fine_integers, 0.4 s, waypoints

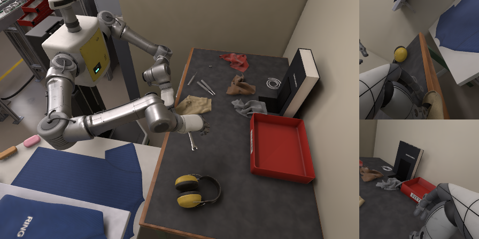R 739 -367 1122, 7 30 -95, 94 31 17, 30, tips 15 27 134, 25 73 135, 6 74 135, -11 74 131. L 588 -187 961, 27 -2 -96, -25 96 -9, 12, tips 16 -35 134, 25 -63 135, 6 -64 135, -11 -67 132. Base. Camera 788 -873 1820, -14 61 -78, 98 21 -1
73919,-36699,112172,-17230,-24445,-4461,2986,1478,2744,13394,2456,7322,13498,650,7380,13505,-1123,7409,13147,58810,-18661,96145,-3807,28445,-771,1203,1609,-3538,13374,2516,-6343,13499,629,-6379,13519,-1108,-6654,13163,0,0,0

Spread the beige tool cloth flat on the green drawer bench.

73907,-36701,112180,-17263,-24275,-4591,2929,1450,2727,13394,2455,7349,13469,648,7315,13520,-1125,7444,13150,59019,-18380,95566,-3815,28441,-765,2067,1509,-3238,13374,2516,-6943,13499,629,-6879,13519,-1106,-6850,13168,-85,2,-1
